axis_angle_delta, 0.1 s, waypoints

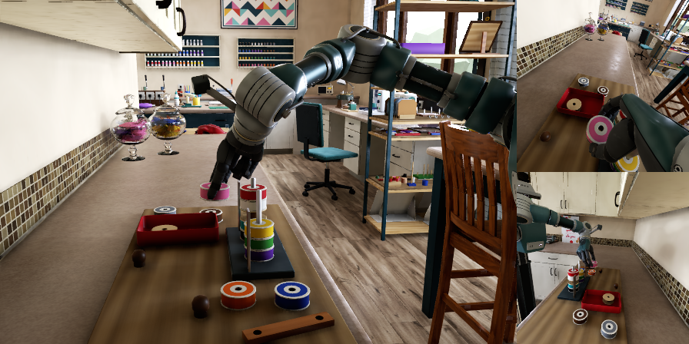R 620 -18 158, 41 7 -91, 18 -98 0, 49, tips 15 13 124, 24 76 125, 6 77 125, -10 43 56, -22 41 51. Base. Camera 373 745 366, 21 -95 -22, -98 -21 0

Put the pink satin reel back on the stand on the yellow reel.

position: -3.8 -0.3 2.8; rotation: 0.00 0.17 0.99 3.1; gripper: 3.4; thumb: 0.1 1.3 -0.2; index: -0.1 -0.6 0.0; middle: 0.0 -0.7 -0.1; ring: 0.0 0.0 0.0; little: 0.1 -0.1 0.1
